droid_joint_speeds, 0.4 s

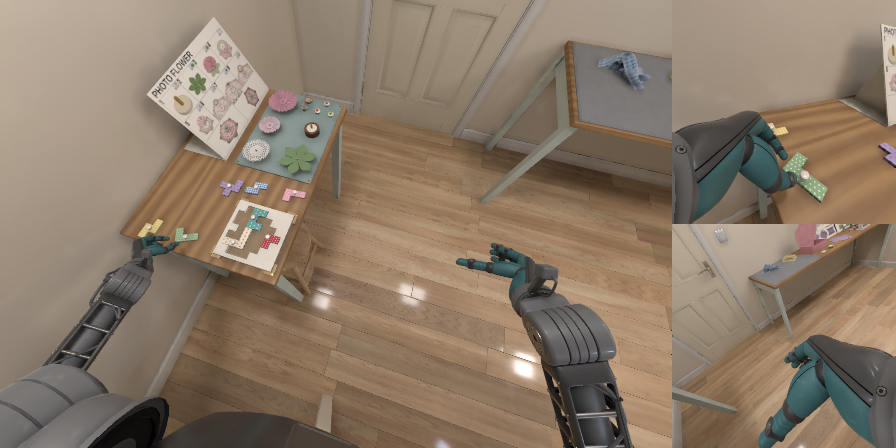R joints -10 44 -2 141 25 -79 107, 451 -247 1046, 40 60 -69, 60 -74 -30, 96, tips 15 -12 123, 21 106 124, 4 106 125, -13 107 122. L joints -53 32 28 109 -3 -30 114, 295 603 833, 60 -11 -80, -18 -98 0, 11, tips 16 -28 125, 15 -65 126, 7 -44 74, -10 -40 66. Torso joints 596. Base. Camera 215 17 1575, 37 12 -92, 30 -95 0

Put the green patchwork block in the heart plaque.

[0.00, 0.00, 0.00, 0.00, 0.00, 0.00, 0.00, 0.00, 0.000, 0.000, 0.000, 0.000, 0.000, 0.000, 0.000, 0.000, 0.000, 0.000, 0.000, 0.000, 0.32, -0.01, -0.22, -0.22, -0.15, -0.02, 0.02, 0.88, 0.000, 0.000, 0.000, 0.000, 0.000, 0.000, 0.000, 0.000, 0.000, 0.000, 0.000, 0.000, 0.000, 0.000, 0.000, 0.000]
